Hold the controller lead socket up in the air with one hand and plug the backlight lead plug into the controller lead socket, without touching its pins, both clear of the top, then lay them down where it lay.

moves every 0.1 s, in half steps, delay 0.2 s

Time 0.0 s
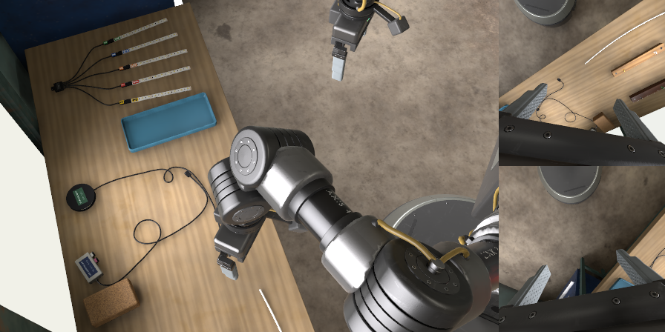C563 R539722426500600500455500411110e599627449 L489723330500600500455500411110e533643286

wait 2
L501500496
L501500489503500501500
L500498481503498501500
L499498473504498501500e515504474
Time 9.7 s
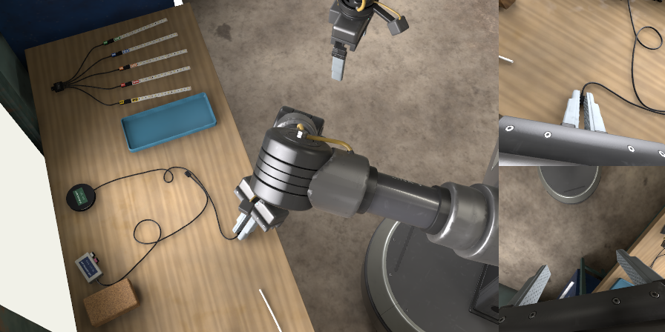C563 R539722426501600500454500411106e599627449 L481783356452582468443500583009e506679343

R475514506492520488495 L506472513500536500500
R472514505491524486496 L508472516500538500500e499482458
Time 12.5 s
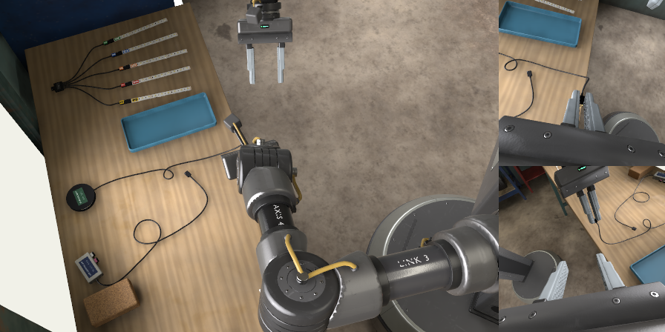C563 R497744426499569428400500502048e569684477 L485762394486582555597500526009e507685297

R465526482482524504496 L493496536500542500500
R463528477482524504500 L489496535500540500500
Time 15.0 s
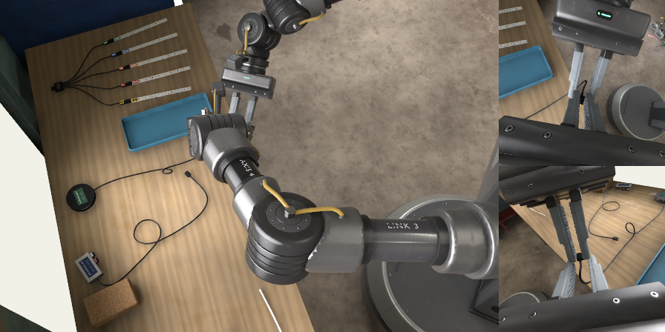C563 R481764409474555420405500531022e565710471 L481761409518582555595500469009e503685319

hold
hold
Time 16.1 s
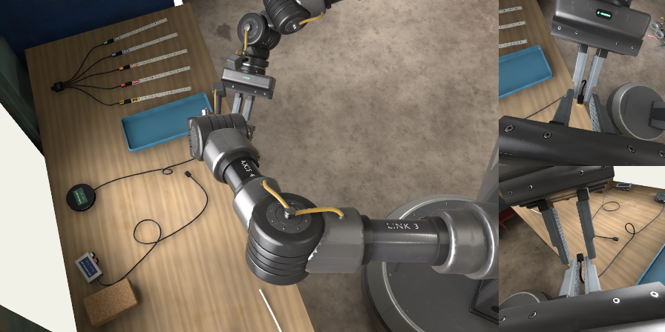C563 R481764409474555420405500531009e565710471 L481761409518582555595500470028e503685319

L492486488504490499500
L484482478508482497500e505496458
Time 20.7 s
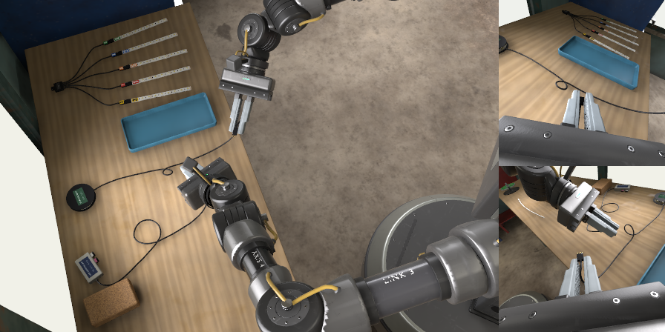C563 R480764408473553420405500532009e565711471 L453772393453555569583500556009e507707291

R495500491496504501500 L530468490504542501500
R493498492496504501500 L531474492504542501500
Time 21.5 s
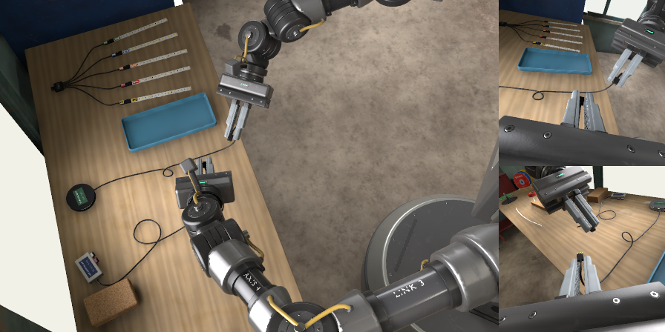C563 R478764404468549419407500536009e565714470 L464762390493551586600500508009e509703285

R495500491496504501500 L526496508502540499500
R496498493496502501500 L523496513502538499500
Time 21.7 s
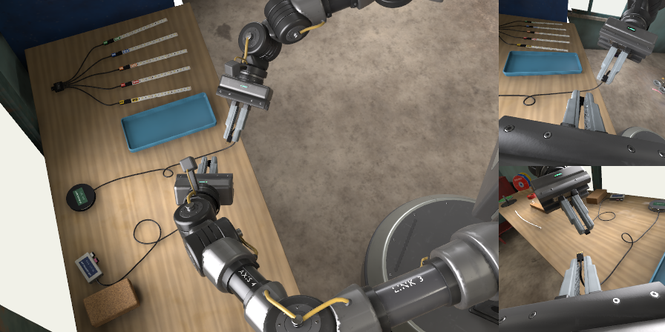C563 R477764403467548418407500537009e565715469 L467761390505550586600500495009e508702287

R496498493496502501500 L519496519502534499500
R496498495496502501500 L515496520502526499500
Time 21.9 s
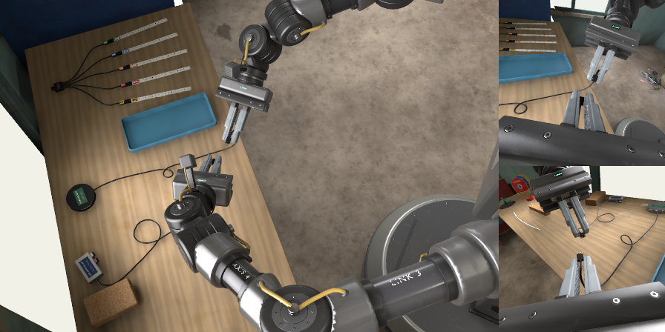C563 R476764403466546418408500539009e565715469 L470760391517550585598500481009e507701291

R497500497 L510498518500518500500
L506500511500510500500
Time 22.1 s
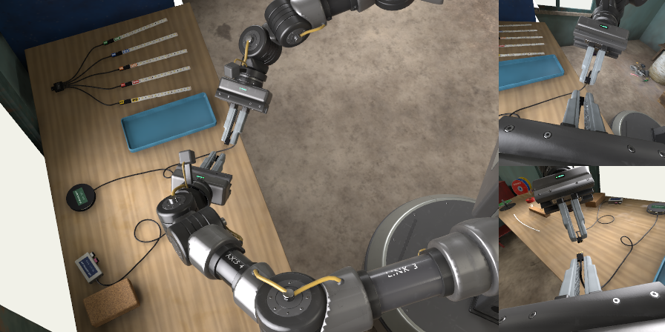C563 R476763402465545418408500539009e565716469 L472760393529549582594500467009e505701298

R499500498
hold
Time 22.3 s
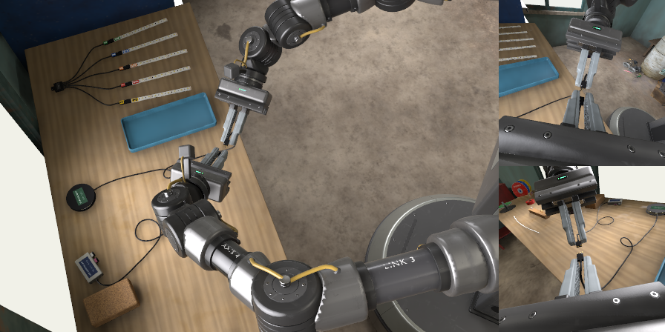C563 R476764401465544418408501540009e565717468 L473760395533549581592500462009e504700301

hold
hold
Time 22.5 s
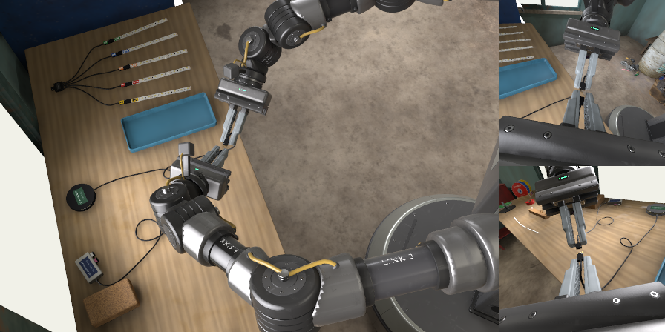C563 R476764401465544418408500540009e565717468 L473760395534549580592500461009e504700301

R500498500508500497500
R499496498515498493500
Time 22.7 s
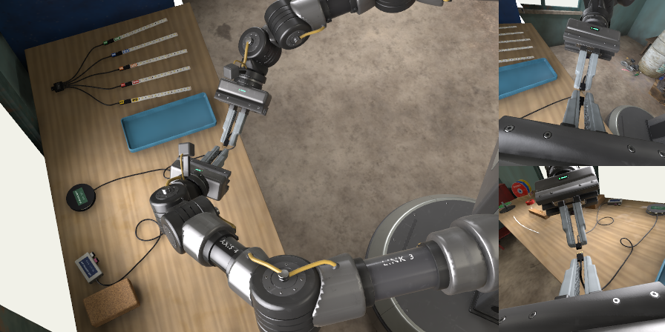C563 R476764401465544418408500540009e565717468 L473760395534549580592500461009e504700301

R498496494515498493500
R500500494507500496500
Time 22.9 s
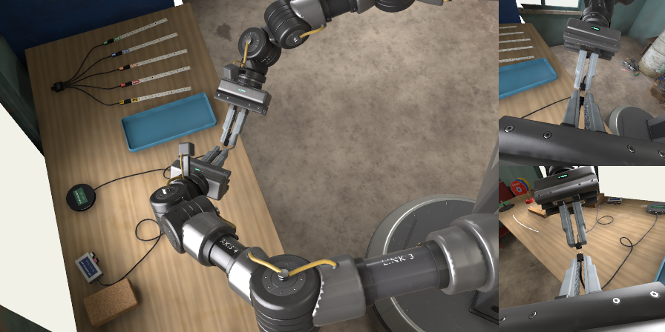C563 R475764401465547419408500540009e565716468 L473760395534549580592500461009e504700301

hold
R500500500
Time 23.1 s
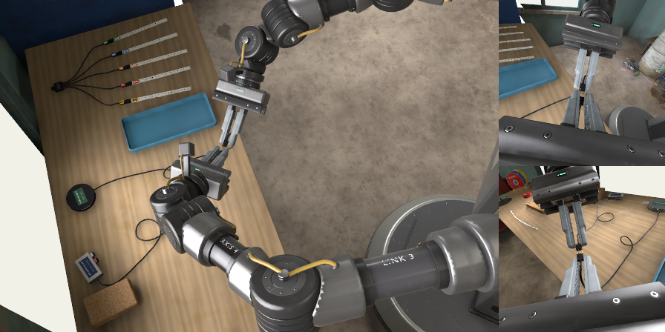C563 R475763401467551421408501539009e564713465 L473760395534549580592500461009e504700301

hold
hold
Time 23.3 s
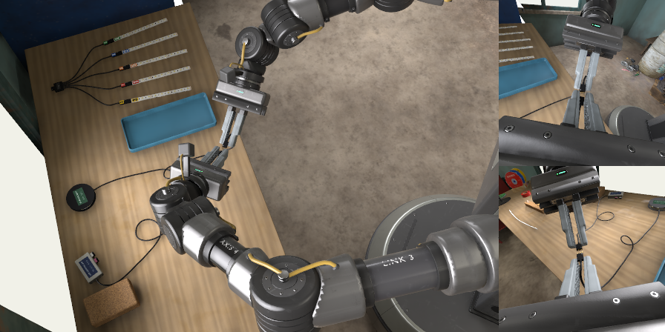C563 R475763400467552421408501539009e564713465 L473760395534549580592500461009e504700301

hold
hold
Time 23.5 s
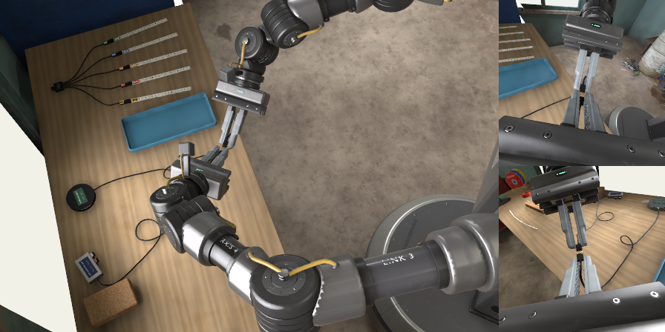C563 R475763400467552421408501539009e564713465 L473760395534549580592500461009e504700301

R499500498499498498500
hold
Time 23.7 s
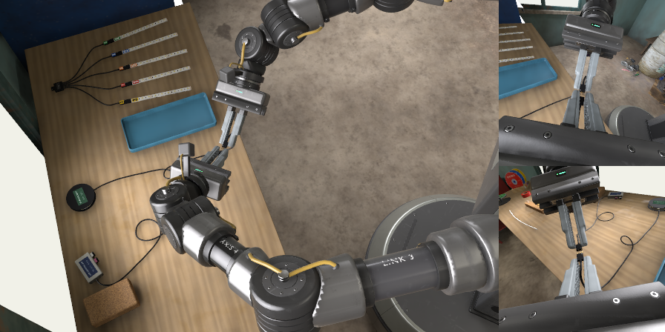C563 R475763400467552421408501539009e564713465 L473760395534549580592500461009e504700301

R498500494
R498500494
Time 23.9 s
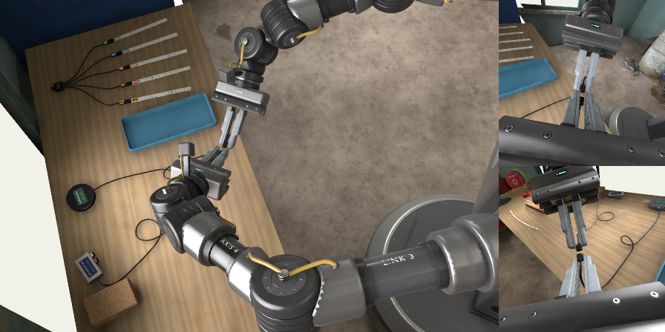C563 R475763400468551421408502539009e563713464 L473760395534549580592500461009e504700301

R498500494
R497502492
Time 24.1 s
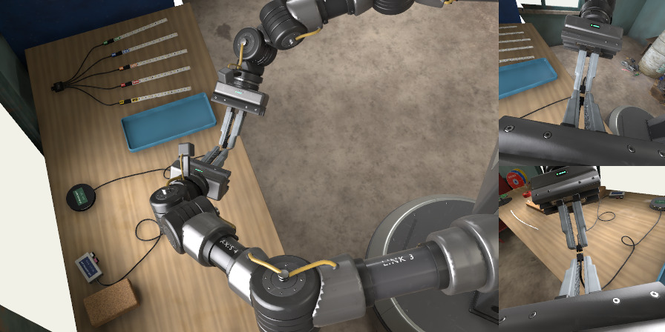C563 R475763400468552421408502539009e563713463 L473760395534549580592500461009e504700301

R496502489
R496502487498500501500
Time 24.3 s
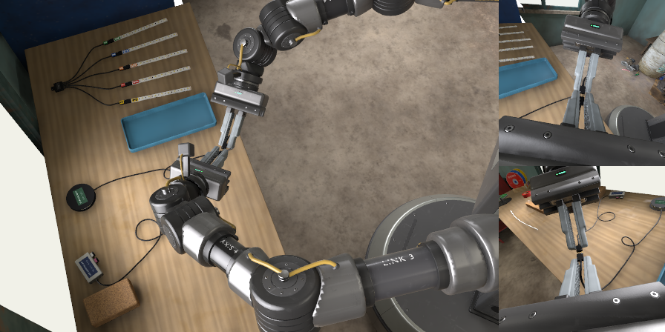C563 R475763399468552421408502539009e563713462 L473760395534549580592500461009e504700301

R497502484
R497502484
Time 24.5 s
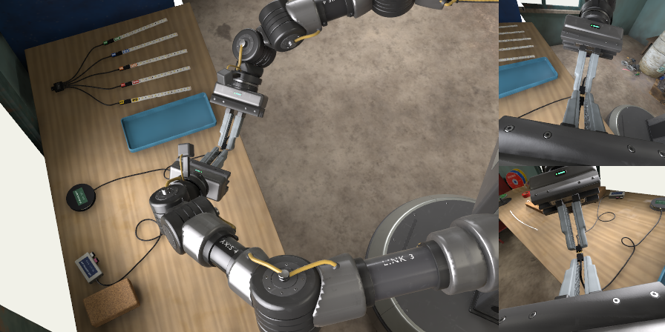C563 R474764399468551421408502539009e563713461 L472760394533550580592500462009e504700301

R496502482
R496502482
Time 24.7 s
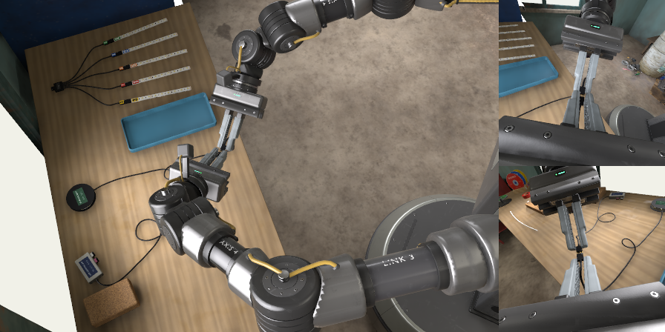C563 R474764398468551420408502539009e563713461 L472760394533550580592500462009e504700301

R496502480
R496502482
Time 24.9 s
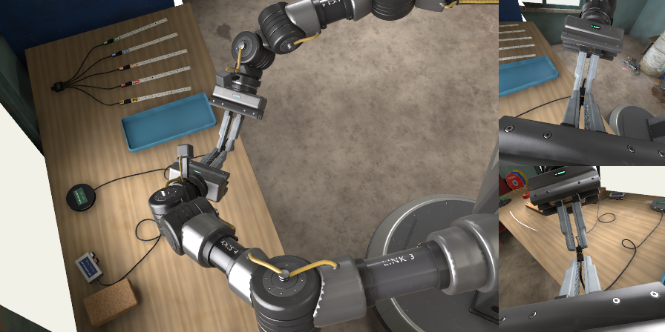C563 R474764398468551420408502539009e562713460 L472760394533550580593500462009e504700301

hold
hold
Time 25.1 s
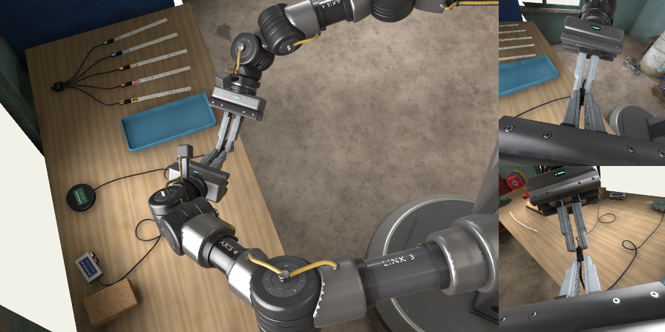C563 R473764397468551420408502539009e562713459 L472760394533550580593500462009e504700301

hold
R502500493
R504500501
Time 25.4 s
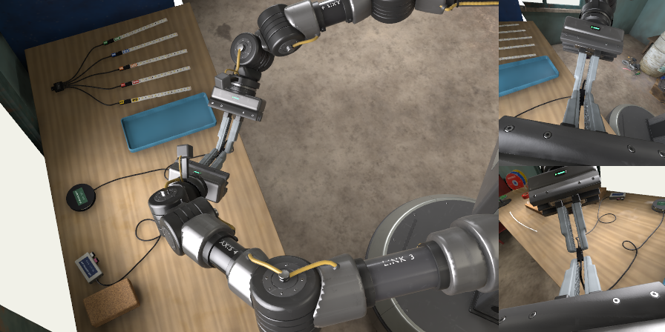C563 R473764397468551420408502539009e562714458 L472760394533550580593500462009e504700301

R506498504
R504498507
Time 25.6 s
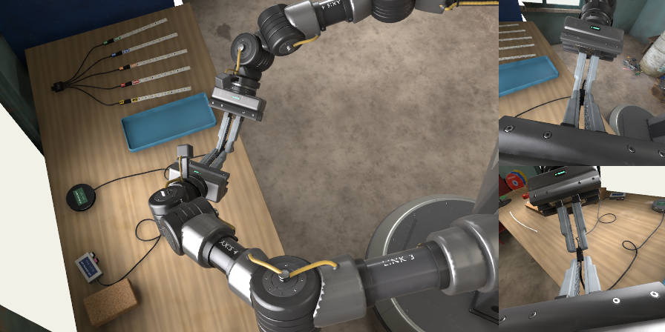C563 R474764397468551420408502539009e562714459 L472760394533550580592500462009e504700301

R504498507
R504500505
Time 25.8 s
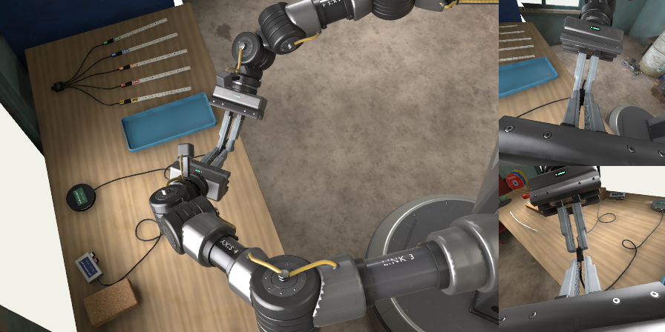C563 R474764398468551420408502539009e563713461 L473760395534549580592500461009e504700301

hold
R501500504
